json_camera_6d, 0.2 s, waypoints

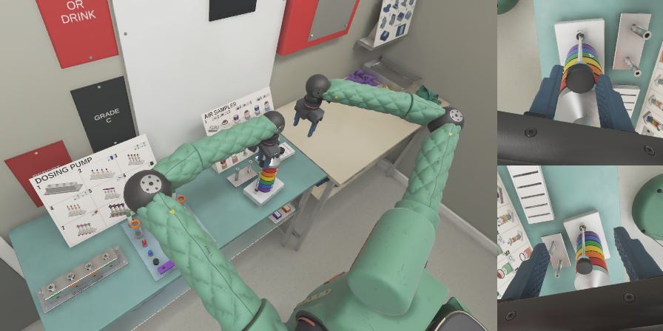R 227 -155 1275, -12 65 75, 65 62 -43, 70. L 59 -14 1228, -12 65 75, -48 -70 53, 36. Base. Camera 1152, 12 -65 -75
{"right": {"position": [0.227, -0.155, 1.275], "rotation": [0.746, -0.438, 0.502, 0.654, 0.621, -0.432], "gripper": 0.070}, "left": {"position": [0.059, -0.014, 1.228], "rotation": [-0.872, 0.292, -0.394, -0.475, -0.701, 0.532], "gripper": 0.036}, "base": [0.000, 0.000, 0.000]}

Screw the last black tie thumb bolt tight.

{"right": {"position": [0.228, -0.155, 1.275], "rotation": [0.747, -0.437, 0.500, 0.653, 0.622, -0.432], "gripper": 0.070}, "left": {"position": [0.058, -0.013, 1.229], "rotation": [-0.873, 0.285, -0.395, -0.471, -0.703, 0.533], "gripper": 0.019}, "base": [0.000, 0.000, -0.001]}
